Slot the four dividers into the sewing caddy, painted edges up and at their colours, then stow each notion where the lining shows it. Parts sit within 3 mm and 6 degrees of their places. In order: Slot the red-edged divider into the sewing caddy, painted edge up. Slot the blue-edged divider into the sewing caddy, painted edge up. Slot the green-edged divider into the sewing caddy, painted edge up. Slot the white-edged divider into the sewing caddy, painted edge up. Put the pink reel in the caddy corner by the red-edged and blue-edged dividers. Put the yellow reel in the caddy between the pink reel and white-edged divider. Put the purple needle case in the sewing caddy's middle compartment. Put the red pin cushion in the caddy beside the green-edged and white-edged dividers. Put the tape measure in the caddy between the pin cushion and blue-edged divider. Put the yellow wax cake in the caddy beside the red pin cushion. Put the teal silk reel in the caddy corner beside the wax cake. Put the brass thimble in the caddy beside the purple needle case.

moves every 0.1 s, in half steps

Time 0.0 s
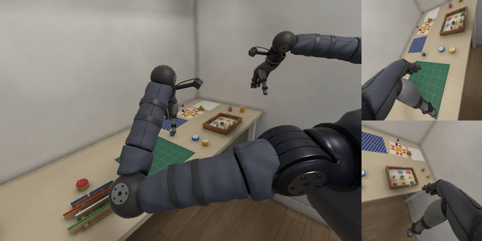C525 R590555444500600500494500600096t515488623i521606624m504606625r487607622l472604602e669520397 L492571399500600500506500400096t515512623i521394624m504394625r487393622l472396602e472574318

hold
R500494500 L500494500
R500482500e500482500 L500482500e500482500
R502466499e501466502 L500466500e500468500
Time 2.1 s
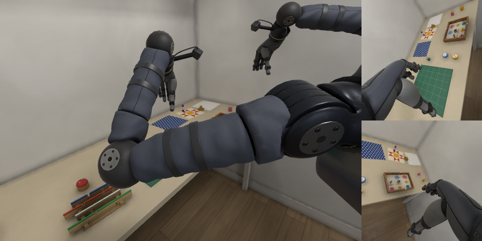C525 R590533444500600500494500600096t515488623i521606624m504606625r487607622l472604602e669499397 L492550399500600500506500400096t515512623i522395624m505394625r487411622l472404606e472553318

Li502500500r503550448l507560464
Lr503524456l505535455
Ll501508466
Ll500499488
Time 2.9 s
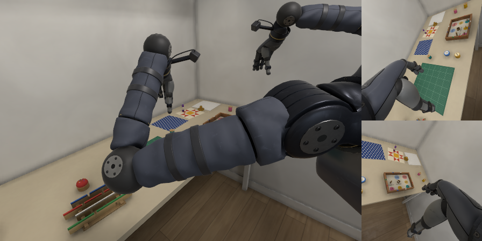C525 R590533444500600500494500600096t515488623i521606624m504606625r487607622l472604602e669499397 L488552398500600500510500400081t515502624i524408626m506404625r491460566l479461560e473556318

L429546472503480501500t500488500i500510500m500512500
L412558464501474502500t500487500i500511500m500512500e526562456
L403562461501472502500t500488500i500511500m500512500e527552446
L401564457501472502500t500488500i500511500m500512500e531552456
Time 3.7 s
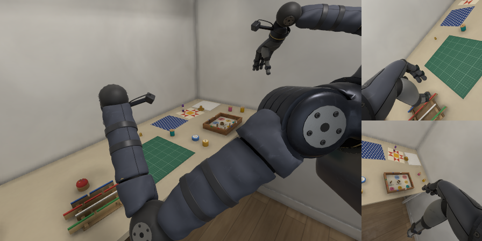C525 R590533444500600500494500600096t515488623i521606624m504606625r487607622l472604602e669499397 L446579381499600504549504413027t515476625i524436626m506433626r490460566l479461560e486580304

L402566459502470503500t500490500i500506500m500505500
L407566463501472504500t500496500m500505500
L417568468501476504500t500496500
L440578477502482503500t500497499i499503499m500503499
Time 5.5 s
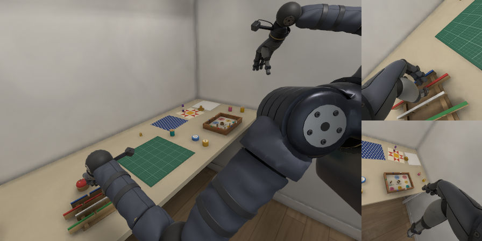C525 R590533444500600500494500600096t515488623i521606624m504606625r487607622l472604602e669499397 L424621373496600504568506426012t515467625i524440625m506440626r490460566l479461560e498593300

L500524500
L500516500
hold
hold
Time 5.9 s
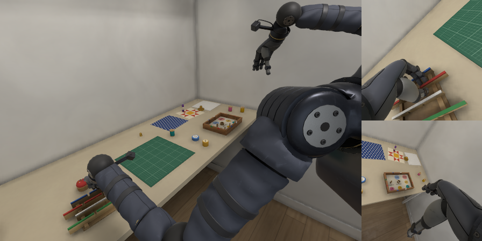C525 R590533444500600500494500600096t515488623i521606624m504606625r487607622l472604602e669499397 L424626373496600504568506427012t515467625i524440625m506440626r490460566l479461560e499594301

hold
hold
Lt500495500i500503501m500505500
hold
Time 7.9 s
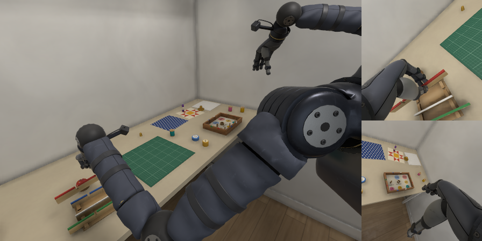C525 R590533444500600500494500600096t515488623i521606624m504606625r487607622l472604602e669499397 L424602373499600501568501426000t516461624i524445626m507446626r490460558l479459553e491586302

Lr500499499l500499498
hold
hold
Lm499508496r500499499
B507500495
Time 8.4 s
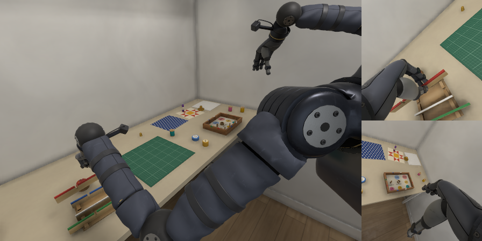C525 R590533444500600500494500600096t515488623i521606624m504606625r487607622l472604602e669499397 L424602373500600501568501426000t516461624i524445626m507446626r490459557l478459551e490586302

B519500487
L502502506498500501500r499498499 B533499477
L503502512 B544499469
B552498464
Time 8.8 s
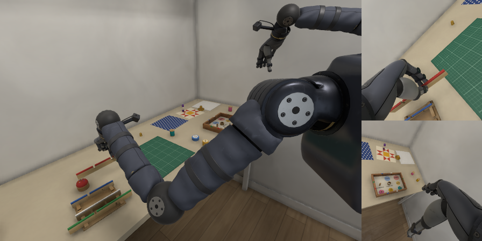C525 R600533461500600500502500600096t515488623i521606624m504606625r487607622l472604602e674499406 L429602403499600500562501422000t516461624i524445626m507446626r490457556l478458551e490586323

R504502507 B558498461
R504498499 L503498501 B561498459
B560498460
B555498462
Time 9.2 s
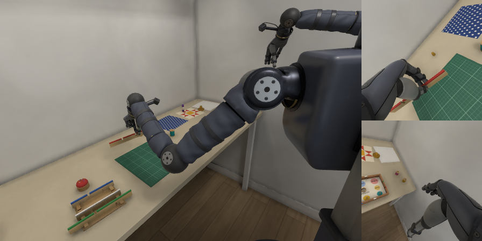C525 R619533484500600500513500599096t515488623i521606624m504606625r487607622l472604602e687499423 L442602446499600500553500415000t516461624i524445626m507446626r489457556l478458551e494586364

B548498467
B539499474
B527499483
R495496492 L496498491 B513500491
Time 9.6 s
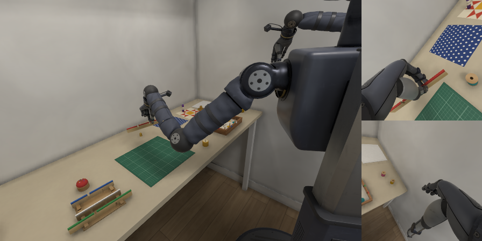C525 R635534502500600500522501598096t515488623i521606624m504606625r487607622l472604602e697499434 L455602479499600500545500411000t516461624i524445626m507446626r489457556l478458551e499586391

B505500501
B506500513
B513500525
L499502503 B521500537
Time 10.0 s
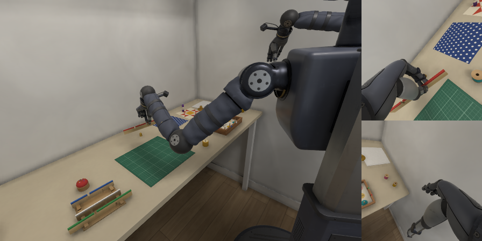C525 R628533505500600501517499599096t515488623i521606624m504606625r487607622l472604602e695499440 L450602473499600501550501413000t516461624i524445626m507446626r489457556l478458551e499586390

R499506510 B527501548
L498502504i499506498m499509496 B532501558
B536502565
L497500495 B539502571
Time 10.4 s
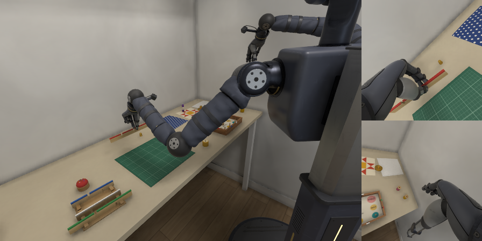C525 R602533520500600500498500600096t515488623i521606624m504606625r487607622l472604602e682499467 L433602456499600500565501424000t516461624i524445626m507446626r489457556l478458551e497586384

R498500501 L499500498500498500500 B540503575
B541503576
L500500500 B542503575
B541503572
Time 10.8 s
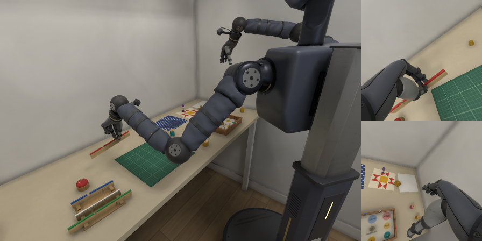C525 R567533532500600500476500597096t515488623i521606624m504606625r487607622l472604602e657499498 L418602431499600500581501441000t516461624i524445626m507446626r489457556l478458551e496586375

B537503568
R501498497 B533502561
B529502551
L503498501t501487496i498505498m498509495 B524501542
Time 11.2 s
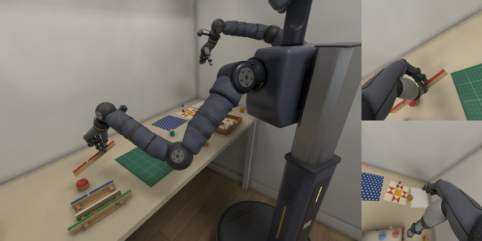C525 R538533535500600500458500591096t515488623i521606624m504606625r487607622l472604602e631499518 L409602408499600500590500457000t516461624i524445626m507446626r489457556l478458551e497586367

B518501531
R504498499 B511501519
R506498498 L503498501 B505501508
L503496501500502500500
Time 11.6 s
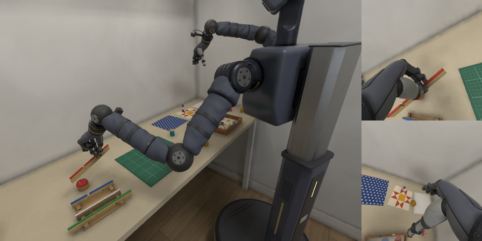C525 R530533536500600500454500589096t515488623i521606624m504606625r487607622l472604602e621499525 L408602403499600500592500461000t516461625i524445626m505447625r489457556l478458551e498586365

R504498499 L503496501
hold
hold
hold
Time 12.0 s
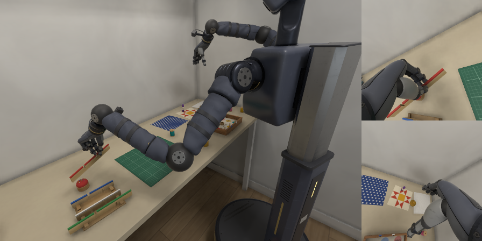C525 R531533536500600500454500589096t515488623i521606624m504606625r487607622l472604602e622499525 L408602403500600500592500460000t516461625i524445626m505447625r489457556l478458551e497586365

hold
hold
B500500500
Le500486481
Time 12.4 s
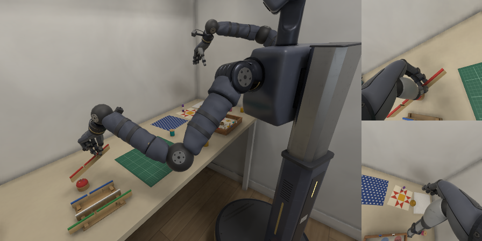C525 R531533536500600500454500589096t515488623i521606624m504606625r487607622l472604602e622499525 L408602403500600500592500460000t516461625i524445626m505447625r489457556l478458551e497586365

Le499470462
Lt500486495i499506498m500508496e498462456
Le497460459
Le496460462
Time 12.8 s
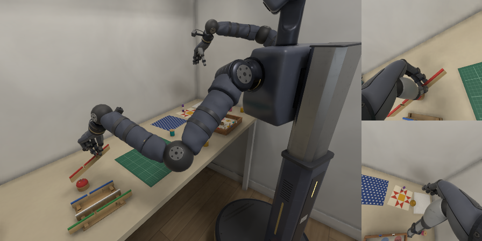C525 R531533536500600500454500589096t515488623i521606624m504606625r487607622l472604602e622499525 L408602403500600500592500460000t516461625i524445626m506447625r489457556l478458551e497578357

Le496458464
L502498503e497460471
L510498515e499478484
L521500532500502500500e501498497
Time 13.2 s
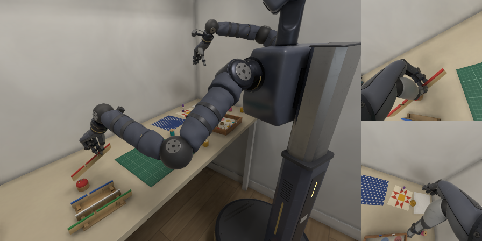C525 R531533535500600500454500589096t515488623i521606624m504606625r487607622l472604602e622499525 L410602405500600500592500460000t516461625i524445626m506447625r489457556l478458551e496570351

L541500559500504500500e502506503
L556500583501504502500e500508507
L570502596501504502500e497506509
L577502600500504500500e490504514
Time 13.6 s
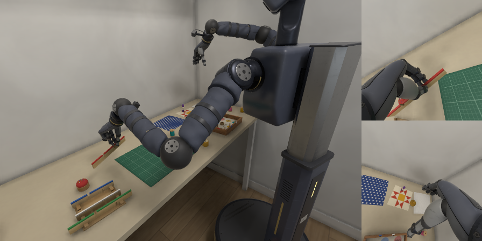C525 R531533536500600500454500589096t515488623i521606624m504606625r487607622l472604602e622499525 L423602424498600500590501457000t516461625i524445626m506447625r489457556l478458551e496572352

L579500599502506499500e483500518
L581502595502506499500
L583502591500506500500
L585500590501506502500
